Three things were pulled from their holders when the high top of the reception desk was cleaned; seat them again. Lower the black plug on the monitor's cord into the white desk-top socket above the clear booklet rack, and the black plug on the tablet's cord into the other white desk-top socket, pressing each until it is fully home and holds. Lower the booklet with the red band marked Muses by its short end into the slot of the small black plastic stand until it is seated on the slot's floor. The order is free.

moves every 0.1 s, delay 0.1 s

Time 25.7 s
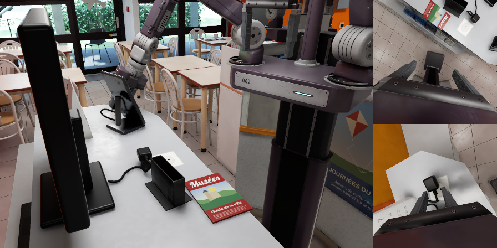C525 R435600505454589497582544537042e504489513 L551536431500600500430500571110e611465451

R496483503
R492487503500500499500
R492492502
R496496501
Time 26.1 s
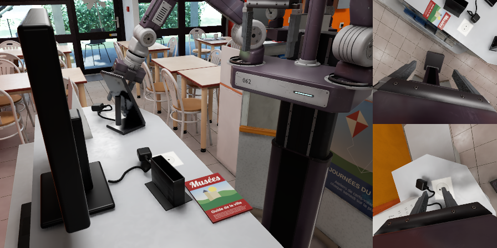C525 R433594506454589497582544536042e507487514 L551536431500600500430500571110e611465451

R499498500
hold
hold
R502498500500500500460
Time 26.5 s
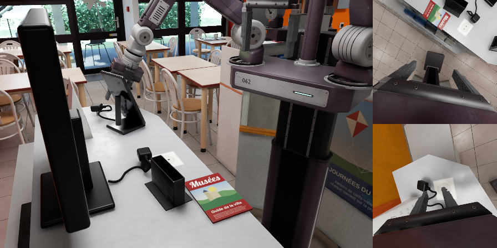C525 R431594506454589497582544536042e506487514 L551536431500600500430500571110e611465451

R502498500500500500460
R502499500500500500460
R502499500500500500481
hold
